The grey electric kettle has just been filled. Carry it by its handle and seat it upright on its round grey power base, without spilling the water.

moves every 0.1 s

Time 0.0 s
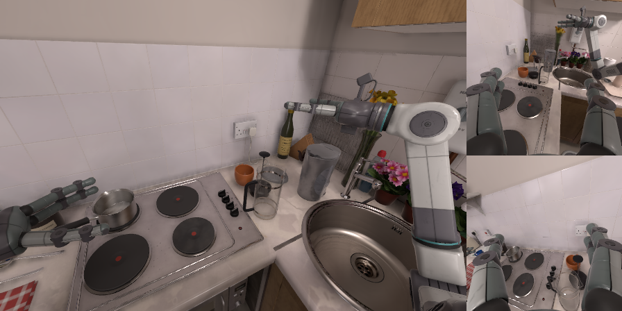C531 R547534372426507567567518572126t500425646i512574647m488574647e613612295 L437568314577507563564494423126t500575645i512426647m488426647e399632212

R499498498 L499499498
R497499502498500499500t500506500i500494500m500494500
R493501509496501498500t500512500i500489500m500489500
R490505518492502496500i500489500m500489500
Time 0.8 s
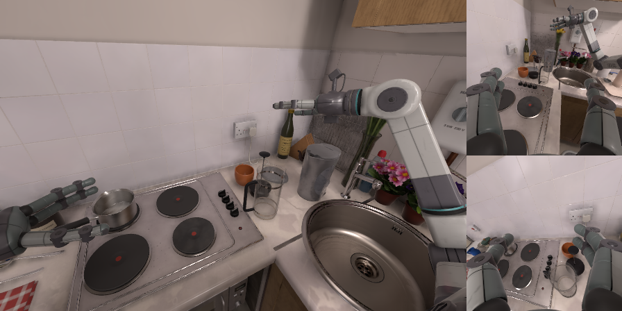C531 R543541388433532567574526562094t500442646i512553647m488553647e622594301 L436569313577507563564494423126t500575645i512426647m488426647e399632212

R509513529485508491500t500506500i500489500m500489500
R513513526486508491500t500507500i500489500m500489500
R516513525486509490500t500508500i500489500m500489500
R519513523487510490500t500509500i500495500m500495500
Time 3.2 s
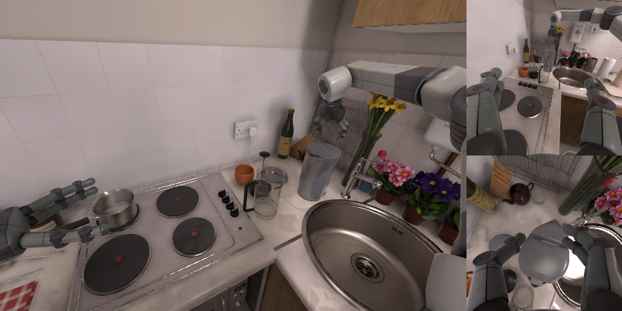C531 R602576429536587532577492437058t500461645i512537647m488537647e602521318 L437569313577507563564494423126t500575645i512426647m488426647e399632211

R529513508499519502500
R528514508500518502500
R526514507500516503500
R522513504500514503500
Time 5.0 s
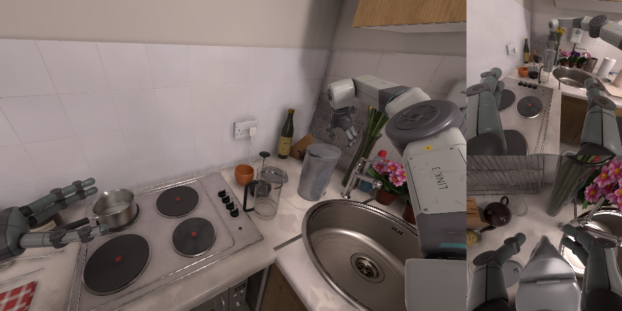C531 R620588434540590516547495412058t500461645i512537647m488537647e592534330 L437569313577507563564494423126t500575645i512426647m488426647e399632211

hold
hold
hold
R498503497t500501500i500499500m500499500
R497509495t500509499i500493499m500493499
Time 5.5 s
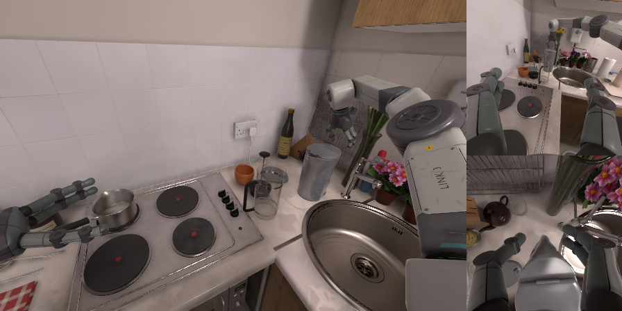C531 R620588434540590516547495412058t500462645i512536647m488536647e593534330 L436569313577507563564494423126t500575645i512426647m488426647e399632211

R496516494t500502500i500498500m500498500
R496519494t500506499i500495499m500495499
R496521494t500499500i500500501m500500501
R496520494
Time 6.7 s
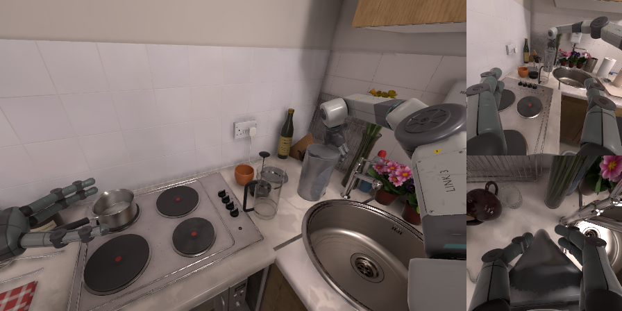C531 R617604431540590516547495412035t500475646i512524647m488530647e596535328 L437569313577507563564494423126t500575645i512426647m488426647e399632211

Rt500506500i500494500
Rt500506500i500494500
Rt500501500i500494500
Ri500494500
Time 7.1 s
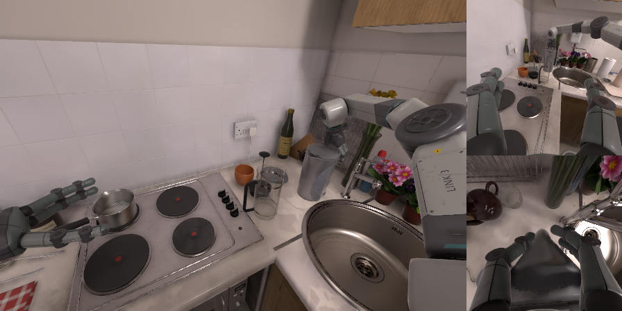C531 R617604431540590516547495412029t500478646i512518647m488531647e596535328 L437569313577507563564494423126t500575645i512426647m488426647e399632211

Rt500500499i500494500
Ri500494500
R499499499i500494500
Ri500494500
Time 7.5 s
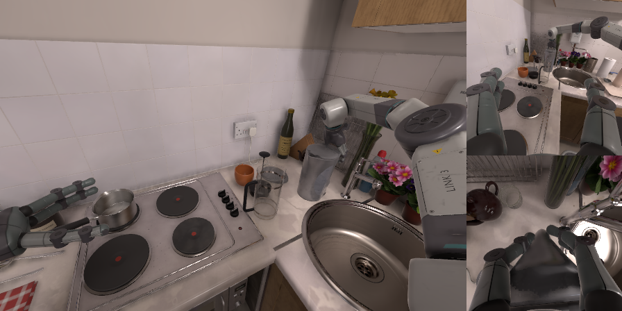C531 R617604431540590516547495412027t500477646i512512647m488531647e596535328 L437569313577507563564494423126t500575645i512426647m488426647e399632211

Ri500494500
Ri500498499
Rt500513496i500491496m500490498
Rt500525489i500482490m500480494
Rt500532483i500476486m500474491
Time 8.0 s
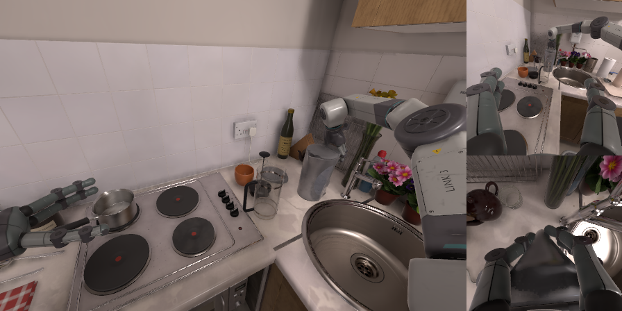C531 R617604431540590516547495412019t500480645i512507646m488526645e596535328 L437569313577507563564494423126t500575645i512426647m488426647e399632211

Rt500530484m500480494
R499498498t500528485i500475487m500489498
R499498497500503499500i500474486m500494500
R499498494500506499500
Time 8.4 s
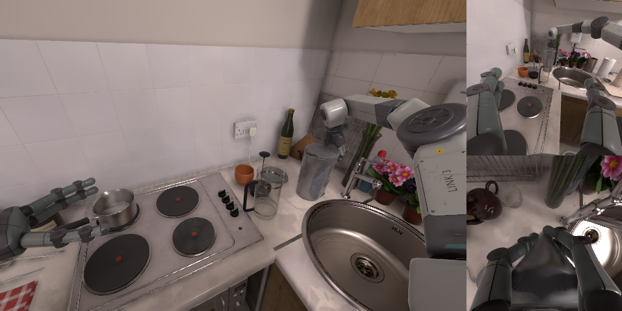C531 R617605430539591516546495412009t500484643i512506646m488515643e597535328 L437569313577507563564494423126t500575645i512426647m488426647e399632211

R498498489500509499500t500527485m500493499
R496498485500512499500
R493498482500514499500
R489498480500516499500
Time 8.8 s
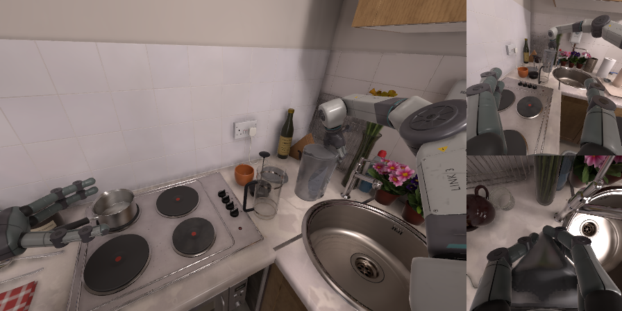C531 R616605426542590510533495406009t500485643i512506646m488515643e597533327 L437569313577507563564494423126t500575645i512426647m488426647e399632211

R486498478500517499500e498496500
R483498478500518499500
R482498480500518500500
R481498481500517500500i500474484m500494499
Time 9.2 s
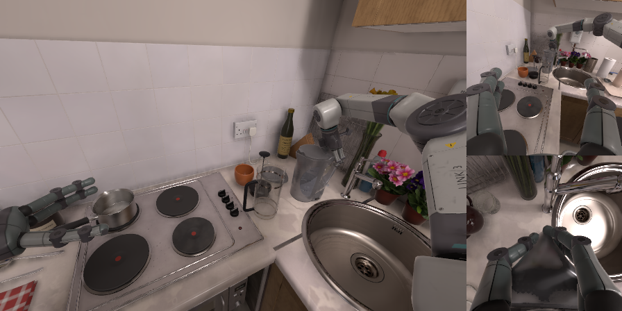C531 R611604418543590501513495401008t500485643i512506646m488515643e597530326 L437568313577507563564494423126t500575645i512426647m488426647e399631211

R480498482500517500500
R479498482500517499500
R480498484500517499500
R481498485500516500500
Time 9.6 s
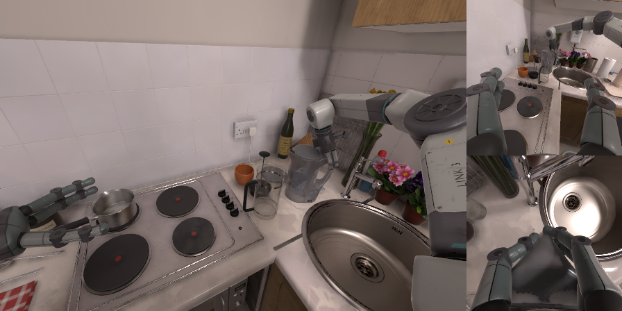C531 R603604411542590490487495401008t500485643i512506646m488515643e595528326 L437568313577507563564494423126t500575645i512426647m488426647e399631211

R484498486500515500500
R488498488499513500500
R492498491500510499500
R495498493500507499500
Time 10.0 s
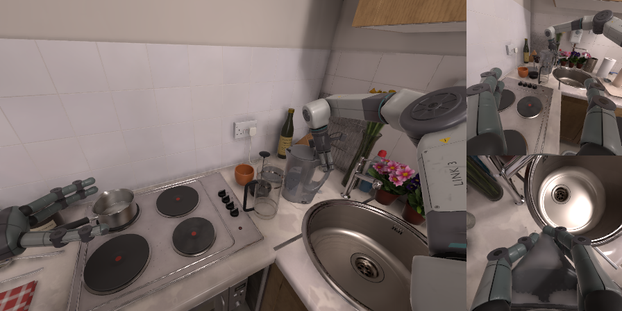C531 R598604406539590483470495405008t500485643i512506646m488515644e594528326 L437568313577507563564494423126t500575645i512426647m488426647e399631211

R497498496
hold
hold
Rt500514494i500486493m500497500
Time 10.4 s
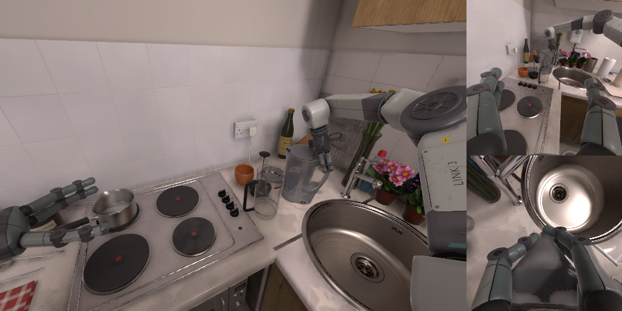C531 R598604406539590482467495406008t500485643i512506646m488515644e594528327 L437568313577507563564494423126t500575645i512426647m488426647e399631211

R500497498t500499500i500499500m500499500
Ri500501500m500501500
Rt500499500i500501500m500502500
Rt500499500i500502500m500503500
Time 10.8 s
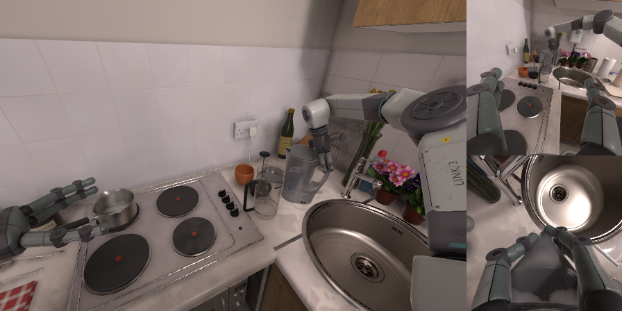C531 R598604405539590482467495406013t500482644i512507646m488517644e594528326 L437568313577507563564494423126t500575645i512426647m488426647e399631211

R500497498t500498500i500502500m500503500
R503494497t500490500i500514499m500511501
R508489495t500485501i500524499m500517502
R513483492t500489501i500520500m500513502
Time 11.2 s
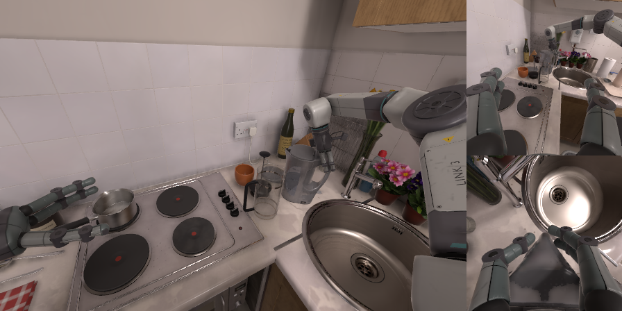C531 R599603405539590481467495406024t500477644i512513646m488523645e595527325 L437568313577507563564494423126t500575645i512426647m488426647e399631211

R516479490500500501500t500495501i500512501m500506502
R513482488502496502500m500499501
R509488485504491504500m500497500
R505493482506487505500m500497500e536498471
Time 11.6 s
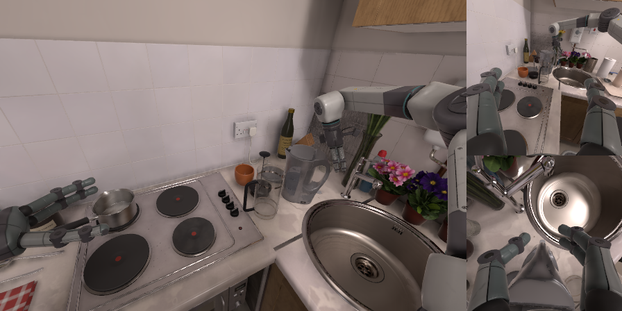C531 R604597402538591484470496405044t500469645i512530647m488532647e603523318 L437568313577507563564494423126t500575645i512426647m488426647e399631211

R504494481507485506500
R502496482508484506500
R501498482508483506500
R499501483508483506500e532513467
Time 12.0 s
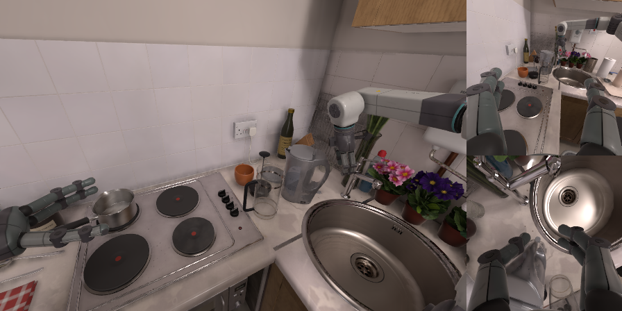C531 R606596395530595504494506400043t500469645i512530647m488530647e620527304 L437568313577507563564494423126t500575645i512426647m488426647e399632211

R498502484509483505500e524506469
R497503486509484505500e519501469
R496505486509484505500
R496506488509484505500
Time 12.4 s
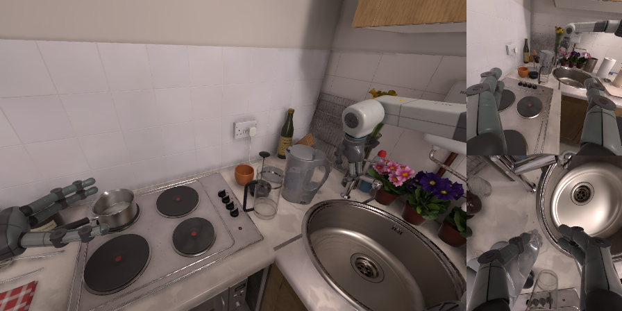C531 R605598391522596520514517403043t500469645i512530647m488529647e629528291 L436569313577507563564494423126t500575645i512426647m488426647e399632212

R495508489509483505500
R495508490509484504500
R495509491509484504500
R494509492509484504500
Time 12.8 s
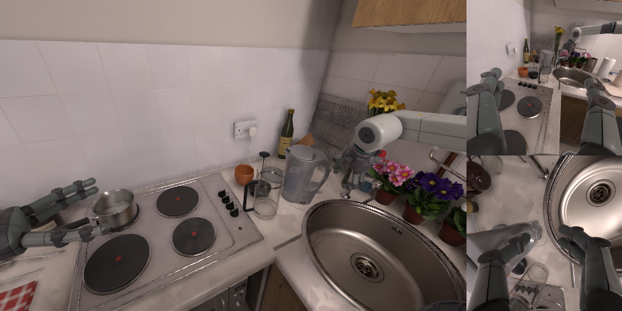C531 R602602387507592538537533413043t500469645i512530647m488529647e633527280 L437569314577507563564494423126t500575645i512426647m488426647e399632212

R494510493510483503500
R494511494510483503500
R494511495510484503500
R493512497510483502500
